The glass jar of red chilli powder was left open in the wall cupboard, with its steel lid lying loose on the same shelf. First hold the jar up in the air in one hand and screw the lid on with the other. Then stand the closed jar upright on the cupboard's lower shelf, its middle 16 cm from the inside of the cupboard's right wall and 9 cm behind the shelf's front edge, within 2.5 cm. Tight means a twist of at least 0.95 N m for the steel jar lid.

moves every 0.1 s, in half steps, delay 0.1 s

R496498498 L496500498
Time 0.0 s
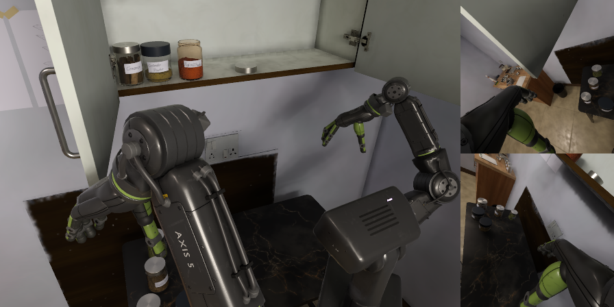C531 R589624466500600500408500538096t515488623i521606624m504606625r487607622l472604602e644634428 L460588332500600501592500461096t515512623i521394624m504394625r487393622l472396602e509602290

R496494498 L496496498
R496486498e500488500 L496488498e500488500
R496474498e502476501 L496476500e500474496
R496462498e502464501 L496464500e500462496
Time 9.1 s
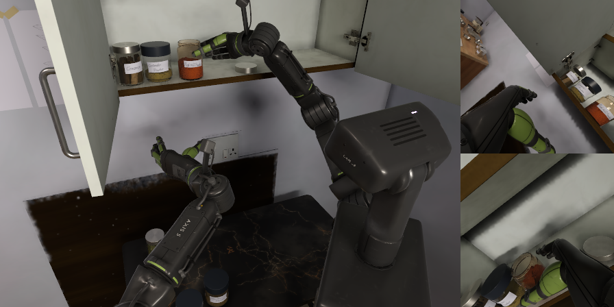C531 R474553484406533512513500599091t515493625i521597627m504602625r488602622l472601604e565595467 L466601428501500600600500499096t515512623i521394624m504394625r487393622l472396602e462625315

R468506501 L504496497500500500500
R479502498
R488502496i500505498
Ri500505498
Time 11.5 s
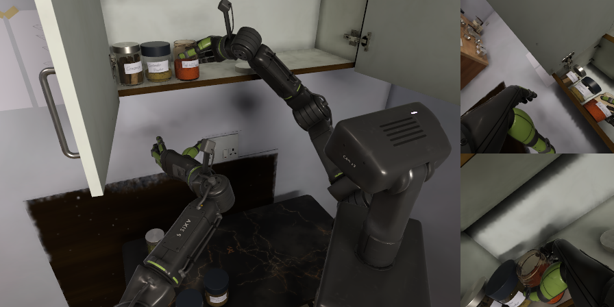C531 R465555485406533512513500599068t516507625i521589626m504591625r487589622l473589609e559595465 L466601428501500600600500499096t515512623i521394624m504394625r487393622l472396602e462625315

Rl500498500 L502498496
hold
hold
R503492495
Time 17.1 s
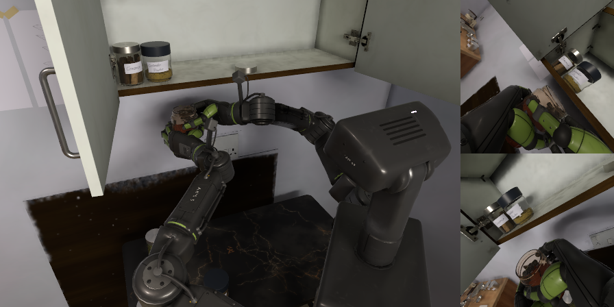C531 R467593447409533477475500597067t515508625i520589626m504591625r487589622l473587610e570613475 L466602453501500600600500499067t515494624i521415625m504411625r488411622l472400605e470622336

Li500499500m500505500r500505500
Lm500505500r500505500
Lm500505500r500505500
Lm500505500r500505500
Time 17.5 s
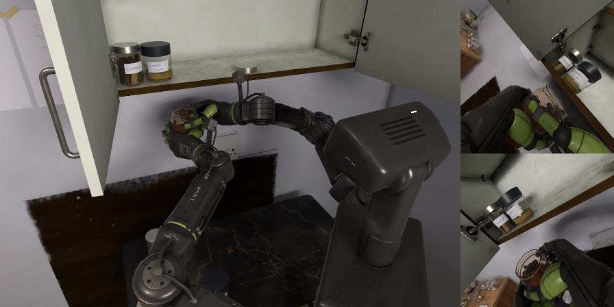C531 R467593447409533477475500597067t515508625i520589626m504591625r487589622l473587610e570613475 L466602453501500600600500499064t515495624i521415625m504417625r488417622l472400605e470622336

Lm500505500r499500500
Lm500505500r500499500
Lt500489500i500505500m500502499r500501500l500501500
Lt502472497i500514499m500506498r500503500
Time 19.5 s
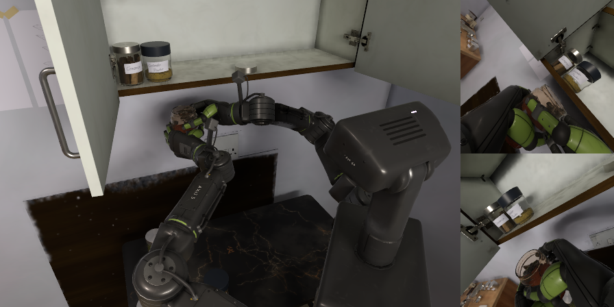C531 R466593447409533477475500597068t515507625i520589626m504591625r488589622l473587610e570613474 L466602453501500600600500499051t517488623i520420624m503423625r488420622l471403606e470619335

Rt500509500i500495500m500497500r500499500
Rt500499500i500501500m500501500r500501500
Rt500497500i500503500m500504500r500504500l500503499
Rt500495500i500506500m500506500r500506500l500506498
Rt501481497i500516498m500515500r500513500l500514494
Rt501481497m500512500l500511495
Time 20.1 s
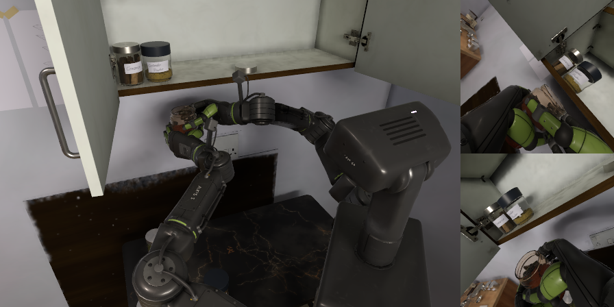C531 R467593447409533477475500597079t515501625i521594626m504596626r488594622l473591608e570613475 L466602453501500600600500499051t517487623i520420624m503423625r488420622l471404606e470619335

Rt500488498i500508499r500508500l500508496
Rt500498500r500505500l499506497
Rt500502501
hold
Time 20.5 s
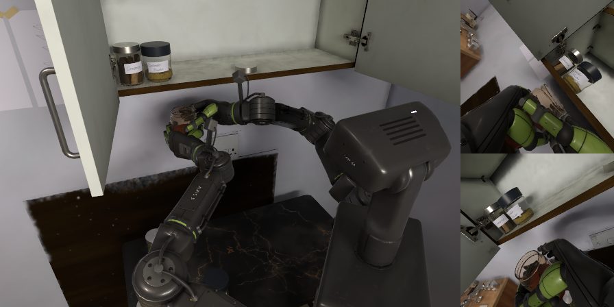C531 R467593447409533477475500597096t515486622i521605625m504606625r487606622l473601604e570613475 L466602453501500600600500499051t517487623i520420624m503423625r488420622l471404606e470620335

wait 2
L502496496
hold
R510494498
R521490502
R538484506
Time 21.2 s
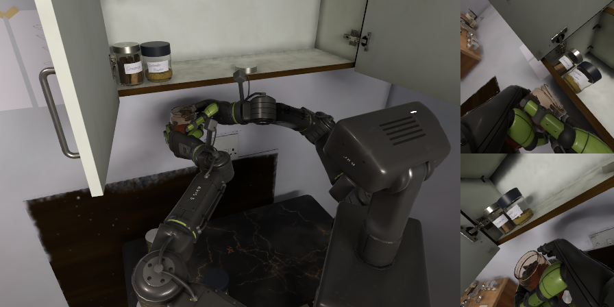C531 R468592447409533477475500597096t515487623i520604625m504606625r487607622l472604602e570613475 L466602453501500600600500499051t517487623i520420624m503423625r488420622l471404606e470620335

R550478508501500498500
R562470514505500491500
R570462521511500483500 L503498495
R572456526518502469500 L504508493
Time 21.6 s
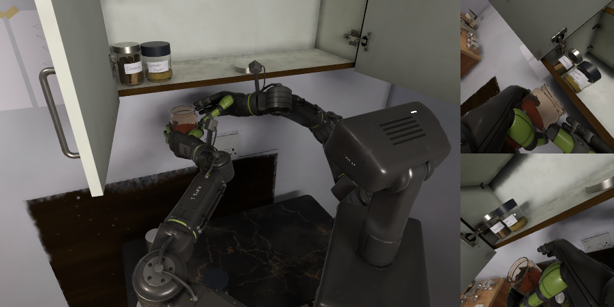C531 R480588451410538478475499597096t515487623i520604625m504606625r487607622l472604602e578613475 L466602453501500600600500499051t517487623i520420624m503423625r488420622l471404606e470620335

R574448531525502456500 L504524488e496532500
R573444533530502446500e497440480 L507548481e493568501
R572442535536502440500 L511568474e494596499
R571442537537502438500e492424467 L516584470501498498500e500616496
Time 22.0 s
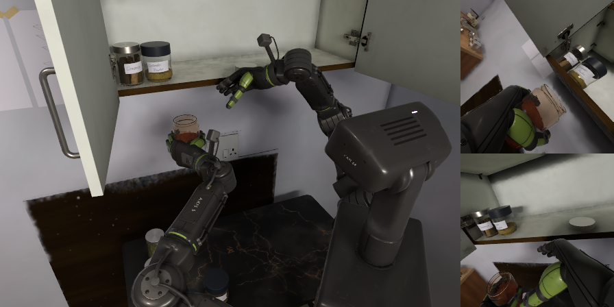C531 R497578460429569490475488596096t515487623i520604625m504606625r487607622l472604602e580605473 L468610451501500600600500499051t517487623i520420624m503423625r488420622l471404606e469627334

R571446537535502437500e505422460 L518594469e513630493
R571446537534502439500e521418450 L521596468500498500500e523630487
R567450541532502442500e533422445 L521598468500498500500e531624480
R550460546525502452500e519442454 L521598468e532606474
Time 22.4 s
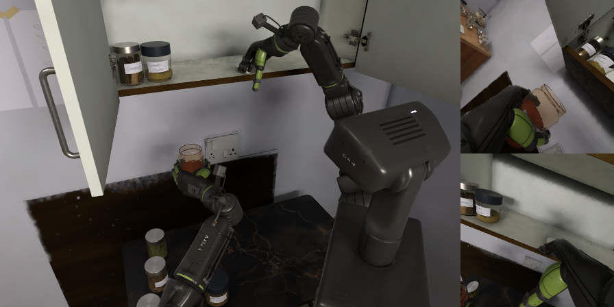C531 R514567470468594512468478592096t515487623i520604625m504606625r487607622l472604602e581587464 L471631444499500600600499501051t517487623i520420624m503423625r488420622l471404606e471655332

R527472552515500463500e498464470 L519596467500498500500e531588466
R499486563501500476500 L516600468e541588465
R480496569491500486500 L517600471501498498500e547586461
R472502571487500491500 L517600471e557584460
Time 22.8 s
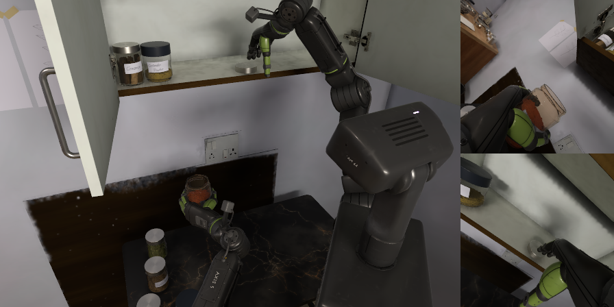C531 R519562483492598517463481591096t515487623i520604625m504606625r487607622l472604602e582578456 L476654438498500600600499502051t517487623i520420624m503423625r488420622l471404606e479677324

R471502569488500494500 L520594470
R476500560489500495500 L518584469500498500500
R479500550489500495500 L516572474e550550467
R484500535492502498500 L512550481e542538479
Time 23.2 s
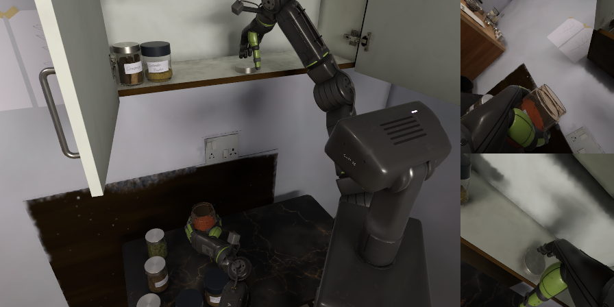C531 R513563497498600506462493592096t515487623i520604625m504606625r487607622l472604602e570575452 L479674432497500600600498503051t517487623i520420624m503423625r488420622l471404606e490692315

R490500520496502500500 L506532488
R495498509 L504512493
R500498500 L502502496
hold
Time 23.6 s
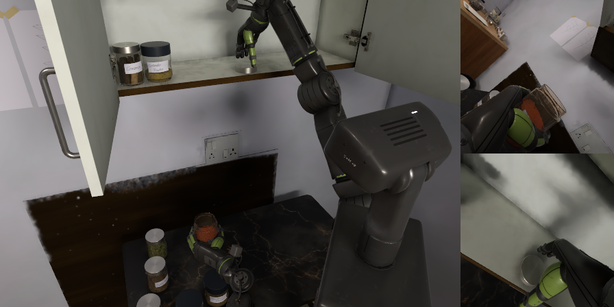C531 R511563502499600503462497593096t515487623i520604625m504606625r487607622l472604602e557573444 L481681430497499600600498503051t517487623i520420624m503423625r488420622l471404606e496698311

hold
hold
hold
R499498493 L499494497
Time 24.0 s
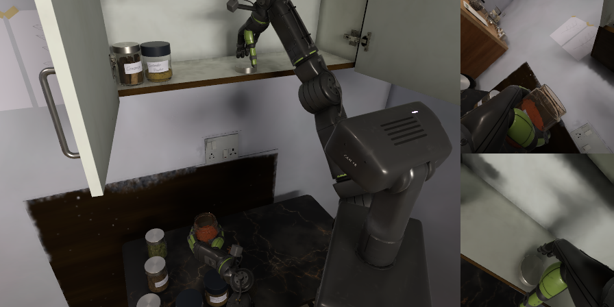C531 R511563502499600503462497593096t515487623i520604625m504606625r487607622l472604602e558573445 L481681430497500600600498503051t517487623i520420624m503423625r488420622l471404606e496698311

R499498493
hold
hold
Rt500504502i501498501m500496500r500496500l500498501
R501500498t500509502i500496501m500498500 L502496496
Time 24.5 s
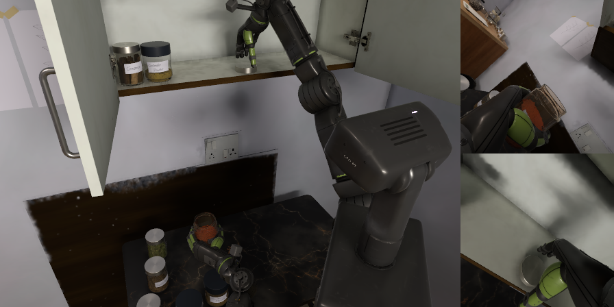C531 R511563502499600503462497593096t515487623i521604625m504606625r487607622l472604602e558573445 L480680430497500600600498503051t517487623i520420624m503423625r488420622l471404606e496698311

R499504502t500504501i500499500m500497500
R498506504
R500504504
R500504504
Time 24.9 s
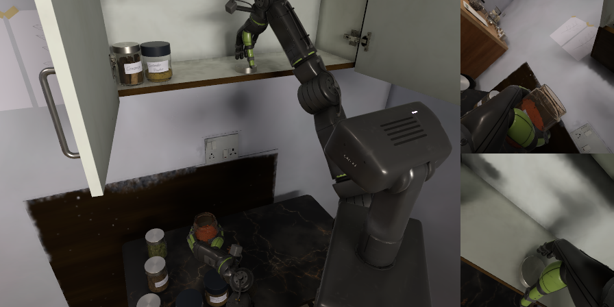C531 R510565503499600503462497593095t516492624i521602625m504603625r487603622l472602603e558573445 L480680430497500600600498503051t517487623i520420624m503423625r488420622l471404606e496698311

R501504503
R502506501
R501508498
R503508495
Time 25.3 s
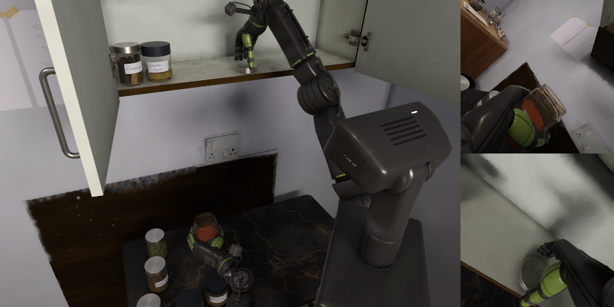C531 R510566505499600503462497593095t516492624i521602625m504603625r487603622l472602603e558574446 L480680430497500600600498503051t517487623i520420624m503423625r488420622l471404606e496698311

R505508496
R503508495
R501508494
R503510495
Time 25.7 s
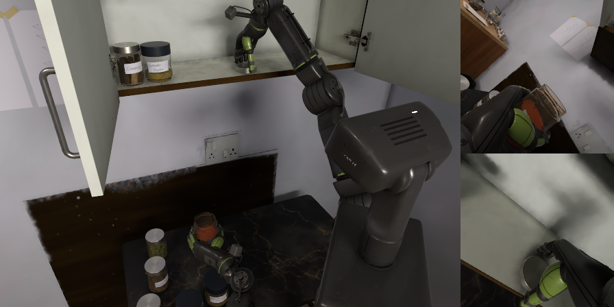C531 R510569505499600503462497593096t515492624i521602625m504603625r487603622l472602603e562576451 L481680430497500600600498503051t517487623i520420624m503423625r488420622l471404606e496698311

R503510495
R502508496
R502508496
R503496495
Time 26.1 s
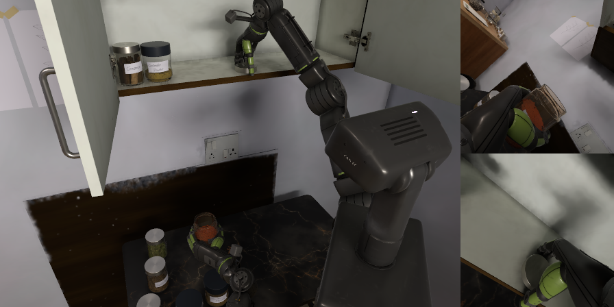C531 R510571505499600504462496593096t515492624i521602625m504603625r487603622l472602603e565578454 L480680430497500600600498503051t517487623i520420624m503423625r488420622l471404606e496698311

R502496496
hold
hold
hold
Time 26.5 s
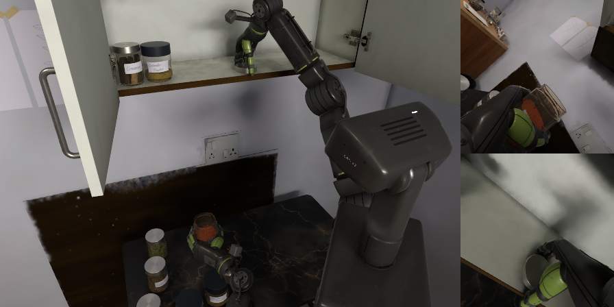C531 R510571505499600503462497593096t515492624i521602625m504602625r487603622l472602603e565578454 L480680430497500600600498503051t517487623i520420624m503423625r488420622l471404606e496698311

hold
R502492496m501500500
R502488496
hold
hold
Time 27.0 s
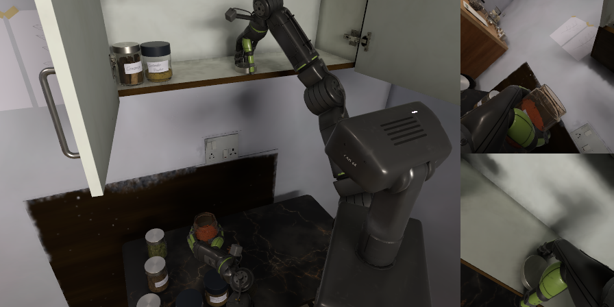C531 R510570505499600503462497593096t515492624i521602625m504602625r487603622l472602603e564577453 L480680430497500600600498503051t517487623i520420624m503423625r488420622l471404606e496698311

hold
Rm499500500
hold
R503496495
hold
R505494496
R504496497
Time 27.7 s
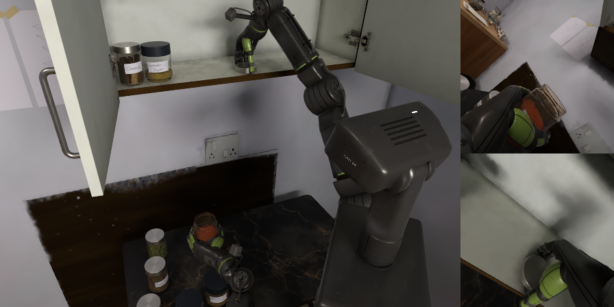C531 R510569505499600503462497593096t515492624i521602625m504602625r487603622l472602603e563577452 L480680430497500600600498503051t517487623i520420624m503423625r488420622l471404606e496698311

hold
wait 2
Rt500506500i500494500m500495500r500496500l500499501
R504498497
R504498500t499506500i500495500m500495500r500496500
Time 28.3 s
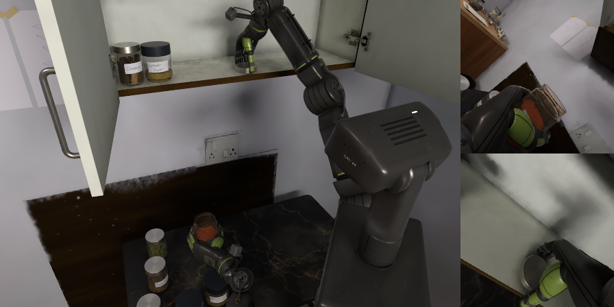C531 R510569505499600503462497593093t516493624i521601625m504601625r487602622l472602603e563577452 L480680430497500600600498503051t517487623i520420624m503423625r488420622l471404606e496698311

Rt499505500i500494500m500495500r500496500l500497501
Rt500506500i500494500m500495500r500496500l500497502
R502496496t500506500i500494500m500495500r500496500l500498501
Rt500506500i500494500m500495500r500496500
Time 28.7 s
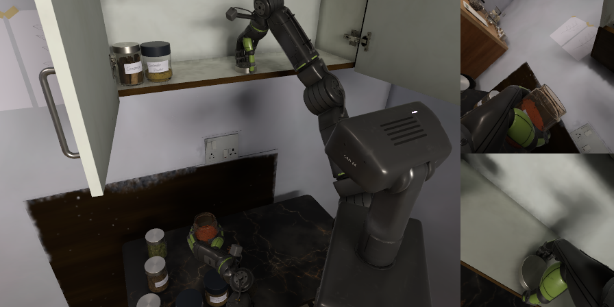C531 R510569505499600503462497593077t515501624i521592625m504594625r488596622l472599605e563577452 L480680430497500600600498503051t517487623i520420624m503423625r488420622l471404606e496698311

Rt500506500i500494500m500495500r500495500
R503498495t500501500i500499500m500495500r500495500l500499501
Rm500495500r500495500
Rt500502500i500498500m501500500r500492500l500495502
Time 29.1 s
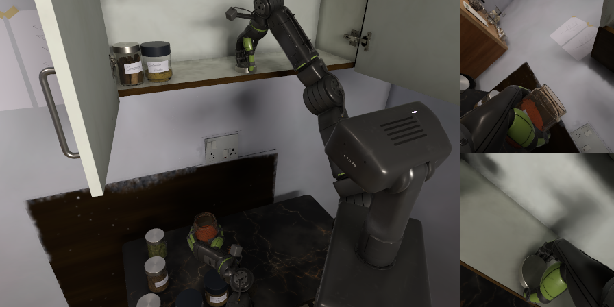C531 R510569505499600503462497593068t515505624i521588625m504589625r488591622l472598606e563577452 L480680430497500600600498503051t517487623i520420624m503423625r488420622l471404606e496698311

Rt501519499i500490500m500497499l500487503
Rt502537495i500481499m500492499
Rt503547489i500475497m500487498
Rt503544489i499474497
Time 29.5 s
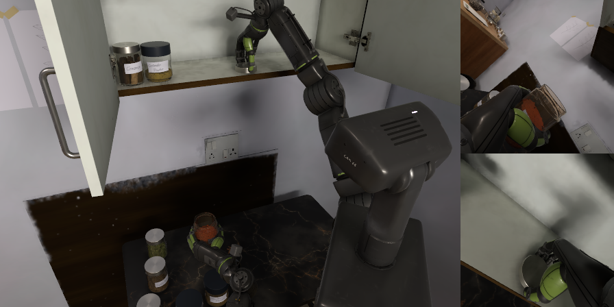C531 R510569505499600503462497593065t515508624i521588625m504589625r488583622l472585609e563577452 L480680430497500600600498503051t517487623i520420624m503423625r488420622l471404606e496698311

Rt504544489i499472497m500484498r500497500l500499500
Rr500494499
Ri499471496
hold
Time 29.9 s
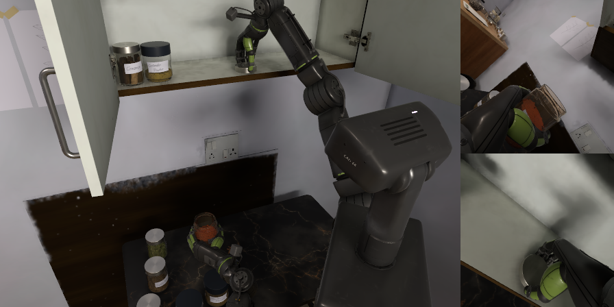C531 R510569505499600503462497593064t515509625i521588625m503589625r487582622l472583609e563577452 L480680430497500600600498503051t517487623i520420624m503423625r488420622l471404606e496698311

R502498496t503544488r501495500
hold
hold
R502494492
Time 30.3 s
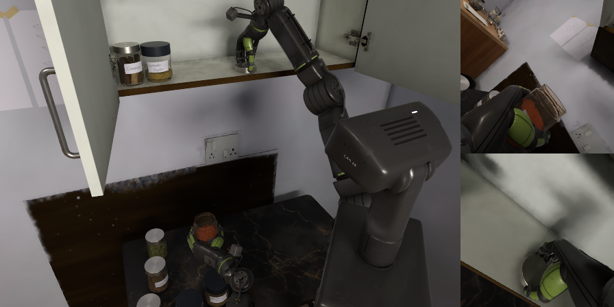C531 R510569506499600503462497593064t516509625i521588625m503588625r487581622l472583609e563577452 L480680430497500600600498503051t517487623i520420624m503423625r488420622l471404606e496698311

R505488487
R513482471504500500500
R520480452510500503500
R530480432512500506500
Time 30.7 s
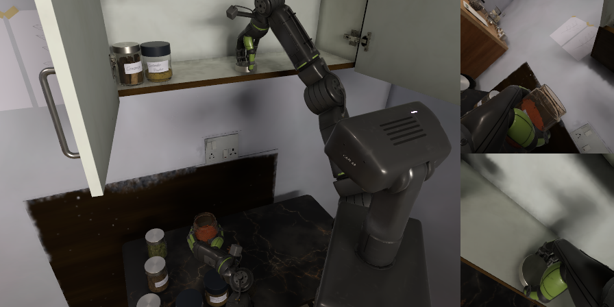C531 R511568503499600504462496593064t516509625i521588625m503588625r487581622l472583609e565577452 L480680430497500600600498503051t517487623i520420624m503423625r488420622l471404606e496698311

R536484417512498506500
R535492410513492505500t501544488m501485498r500495499
R532500404513484505500e557516516
R519514411508468502500
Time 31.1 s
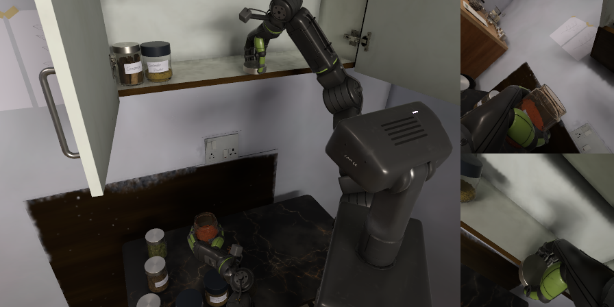C531 R518565487494599515461484590064t516509625i521588625m503588625r487581622l472583609e579580458 L481680430497500600600498503051t517487623i520420624m503423625r488420622l471404606e496698311

R503530425502448496500
R487546442497430492500 L501498498
R475556456493418487500
R470560462490412484500e505546530
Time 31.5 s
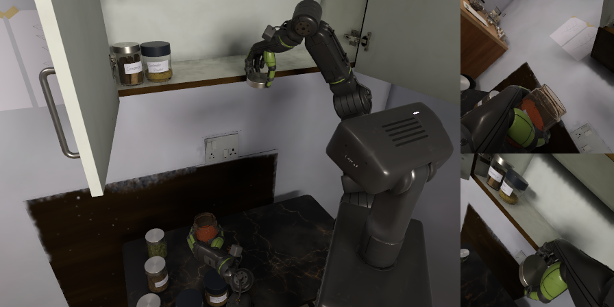C531 R519572471490598516431482570064t515509624i521588625m503588625r487581621l472583609e587587463 L480680430497500600600498503051t517487623i520420624m503423625r488420622l471404606e496698311

R469562459489408486500e498542526
R468562457491408486500e488542523
R467560458492408489500e477536519
R469560459494410490500
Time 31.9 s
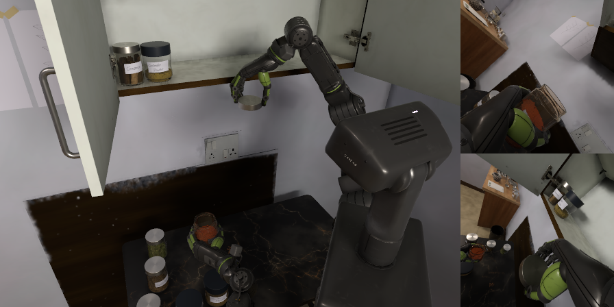C531 R512586463496600505401495511064t515509624i521588625m503588625r487581621l472583609e586596469 L480681430497500600600498503051t517487623i520420624m503423625r488420622l471404606e496698311

R469562459496410494500
R468562461496410498500
R469560459496412500500
R471560460498412499500e445518501
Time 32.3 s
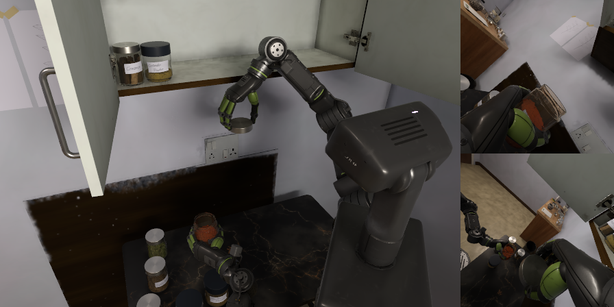C531 R505600455500600501416501446064t515509624i521588625m503588625r487581621l472583609e578603472 L480681430497500600600498503051t517487623i520420624m503423625r488420622l471404606e496698311

R472560459500412500500e439514496
R472560459499414502500e430516491
R471560460499412502500e420520486
R471560460499412502500e416518479
